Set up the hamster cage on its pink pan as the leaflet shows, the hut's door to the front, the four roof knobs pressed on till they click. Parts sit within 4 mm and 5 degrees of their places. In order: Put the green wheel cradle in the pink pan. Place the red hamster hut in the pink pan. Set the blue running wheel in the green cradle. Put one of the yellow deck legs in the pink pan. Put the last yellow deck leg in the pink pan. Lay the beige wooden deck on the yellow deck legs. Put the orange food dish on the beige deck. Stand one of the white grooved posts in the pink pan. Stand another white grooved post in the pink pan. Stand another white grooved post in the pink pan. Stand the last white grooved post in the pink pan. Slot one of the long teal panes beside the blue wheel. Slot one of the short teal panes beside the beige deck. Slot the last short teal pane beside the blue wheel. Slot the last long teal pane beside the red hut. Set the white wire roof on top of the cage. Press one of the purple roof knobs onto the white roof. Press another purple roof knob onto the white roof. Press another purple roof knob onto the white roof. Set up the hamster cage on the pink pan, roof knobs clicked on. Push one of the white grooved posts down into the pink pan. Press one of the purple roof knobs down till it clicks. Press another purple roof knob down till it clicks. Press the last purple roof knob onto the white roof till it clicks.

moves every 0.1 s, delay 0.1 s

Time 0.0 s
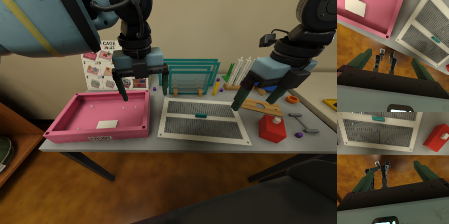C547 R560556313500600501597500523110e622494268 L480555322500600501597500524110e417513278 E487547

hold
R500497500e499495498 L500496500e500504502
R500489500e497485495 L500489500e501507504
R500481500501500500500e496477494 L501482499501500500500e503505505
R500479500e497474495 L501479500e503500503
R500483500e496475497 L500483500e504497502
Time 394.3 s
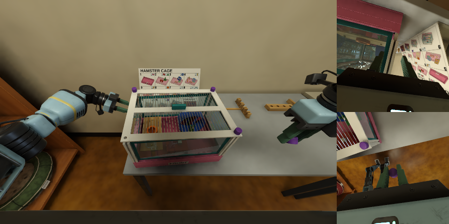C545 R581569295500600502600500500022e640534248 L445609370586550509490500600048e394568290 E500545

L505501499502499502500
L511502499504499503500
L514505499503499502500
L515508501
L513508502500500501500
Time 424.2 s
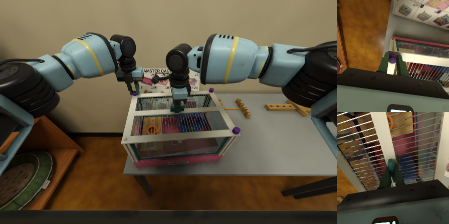C545 R508586342501600501493499600012e573525302 L456584371501600501600499501022e418535303 E500545

L500504500
R500500500500500500500 L500500500
hold
hold
hold
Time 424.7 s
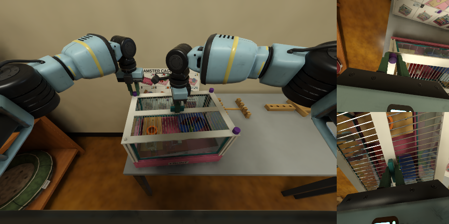C545 R508586342501600501493499600012e573525302 L456585371501600501600499501022e418535303 E500545

hold
hold
L500504500
L500507500
L500509500
L499512500
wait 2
L499507500
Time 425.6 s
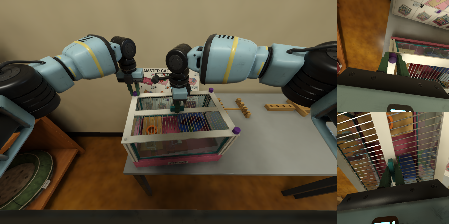C545 R508586342501600501493499600012e573525303 L456585371501600502600499501022e418536303 E500545

L500503500
L500501500
L500500500
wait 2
R500500500500500500520 L500500500500500500516
hold
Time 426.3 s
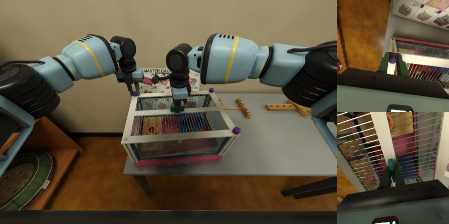C545 R508586342501600501493499600012e573525302 L456585371501600502600499501022e418535303 E500545

hold
hold
hold
hold
R500496500 L500495500
R500487500 L500487500
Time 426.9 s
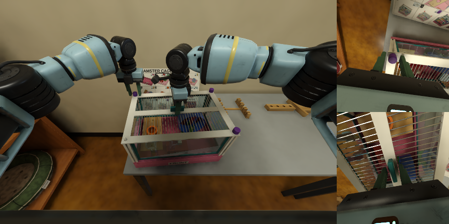C545 R508585342501600501493499600032e573525302 L456585371501600501600499501038e418535303 E500545

R501476501500502500500 L498476497
R502467502500505500500 L495467491
R507469506500509500468 L490470481
R516479513500513500500e503489496 L483485469e460489486
R524488519499516500500e507493497 L478496460
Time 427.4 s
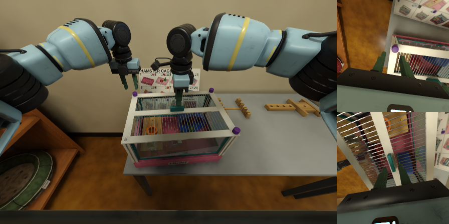C545 R511572344501600501503499600016e574519301 L453572365501600502600499501038e408529299 E500545

R529492523499517500500 L476499456
R532495524500518500500 L476500454
R533494525500518500500 L476499454
R533494525500517499500 L476499454
R532495526500517499500 L475499454e464500470
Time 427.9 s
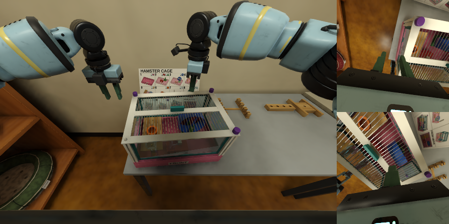C545 R527567357500600499535500594000e578519300 L440571341501600503600499501038e383530285 E500545

R532495526500518500500 L475499454e466498467
R533495525500518500500 L476499454e468503466
R532494525501518500500 L476499454e471504465
R530496525501517499500 L476499454
R529499523501517499500 L476499454
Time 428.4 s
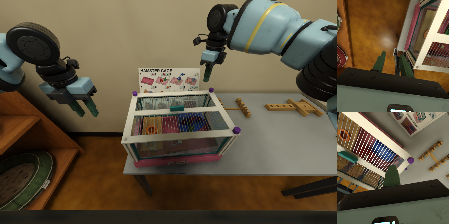C545 R545564371500600499565500576000e574521301 L427570316501600503600499501038e365531265 E500545

R524508519500518500500 L476499456
R518515514500517500500 L479499460
R511521509500515499500 L485499470
R507522505501512499500 L490500481
R503519502501507500500 L495500492
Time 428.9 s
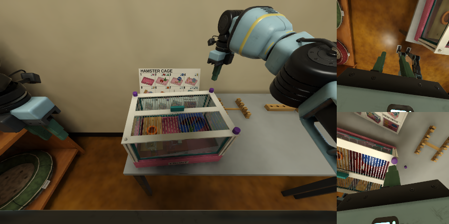C545 R556571378500600499585500553000e568528304 L416569296501600503600499501038e357535248 E500545

R501513501500503500500 L499500498
R500507500500501500500
R499502500
hold
hold
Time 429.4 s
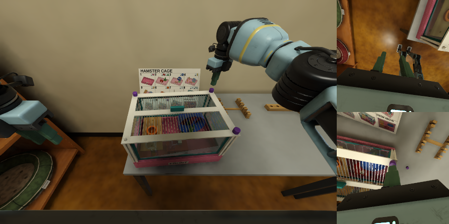C545 R556576379500600500587500549000e570529303 L415569295501600502600499501038e356535247 E500545

R500501500
R500503500
R501504500
R501505499
R500505499
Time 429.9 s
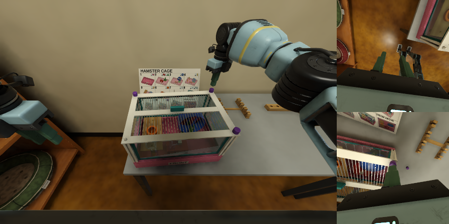C545 R556577378500600500587500549000e572530303 L415569295501600502600499501038e356535247 E500545

R500504500
R500504500
R500505500
R500505500e501498499
R500505500
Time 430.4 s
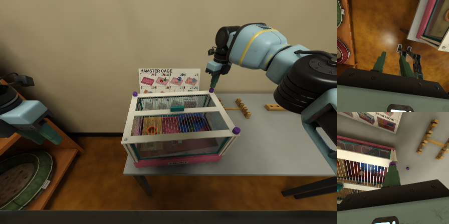C545 R556580378500600500587500549000e573530303 L415569295501600502600499501038e356535247 E500545

R500504500
R500505499
R500504500
R500505500
R500507500
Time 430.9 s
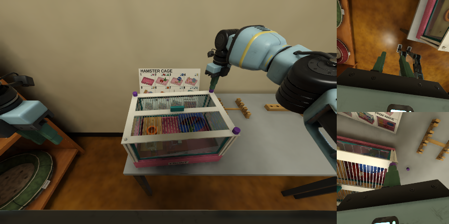C545 R556582379500600500587500549000e573531304 L415569295501600502600499501038e357535247 E500545

R500509500
R500511500
R501513500
R501514500
R500501501500500500500
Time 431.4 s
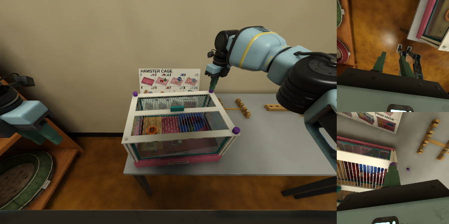C545 R556582379500600501587499549000e574531304 L415569295501600502600499501038e357535248 E500545

R500501501499500500500
hold
hold
hold
hold
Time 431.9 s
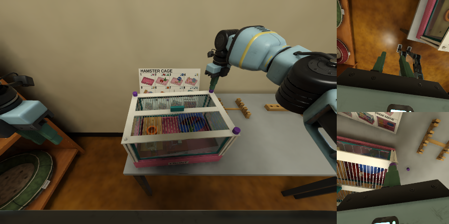C545 R556582378500600500587500549000e574531304 L415569295501600502600499501038e356535247 E500545

R500495500
R500489500
R500484500
R500484500
R500490500
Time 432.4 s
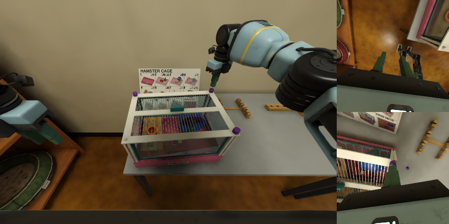C545 R556576378500600500587500549000e572528303 L415569295501600502600499501038e356535247 E500545

R500497500
hold
hold
R501500491
R502500481
R503500473500500500500e543488487
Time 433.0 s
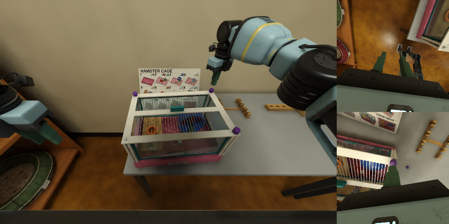C545 R556575376500600500587500549000e580526301 L415569295501600502600499501038e357535247 E500545

R503502467e543488483
R503501463
R503502456
R504501450
R505502447500500500500e539495474
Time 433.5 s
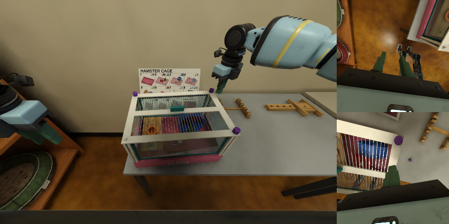C545 R558576356501600501587499549000e604521290 L415569295501600502600499501038e357535247 E500545

R505502447e535495472
R504501448e531495473
R505504448
R504500451
R504503454
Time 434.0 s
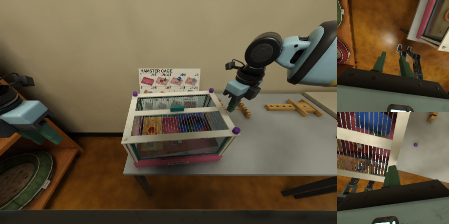C545 R560577328500600502587499549000e620521276 L415569295501600502600499501038e356535247 E500545

R503501466500500500500
R502500478
R501500490
R500500497
hold
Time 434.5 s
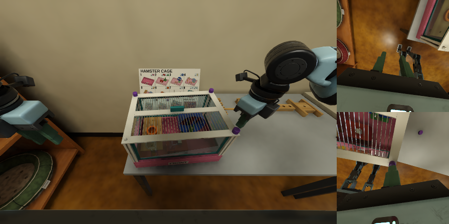C545 R561578314500600502587499549000e625522271 L415570295501600502600499501038e356535247 E500545

hold
R500501500
R500503500
R500504501
R500505501e500497499
R499505500e499497500
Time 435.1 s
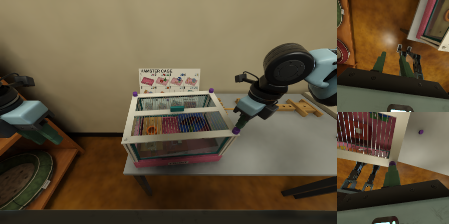C545 R561579314500600501587499549000e625521271 L415569295501600502600499501038e356535247 E500545

R499504500e500502501
R499504500e501504501 L500500500
R500505500e501502500
R500504500
R500504500
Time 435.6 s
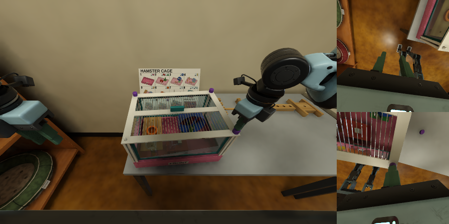C545 R561581314500600501587499549000e625522271 L415569295501600502600499501038e356535247 E500545

R500505500
R500506500
R500508500
R501510500
R501511500
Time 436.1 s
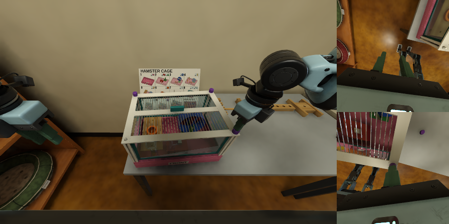C545 R561582314500600502587499549000e625523272 L415569295501600502600499501038e357535247 E500545

R500500501500500500500
hold
R501501501
hold
hold
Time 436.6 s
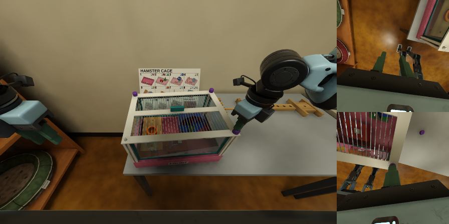C545 R561582314500600502587499549000e625523271 L415569295501600502600499501038e357535247 E500545

hold
R500495500
R500489499
R500484499
R500483500
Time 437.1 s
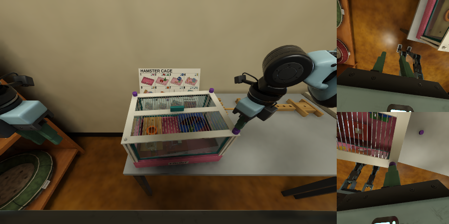C545 R561578314500600502587499549000e625521271 L415569295501600502600499501038e356535247 E500545

R500489500
R500497500
hold
hold
R503493503499501500540
R508489508499503500540
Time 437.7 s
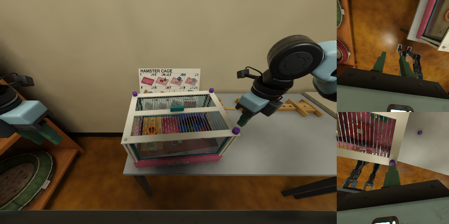C545 R561574314500600501587499548000e625520271 L415569295501600502600499501038e356535247 E500545

R516500518500507500540
R524516528500511501535e503506499
R530524533500513501500e502511502
R531524534500513500500e501512504
R530526533500513500500e498511507
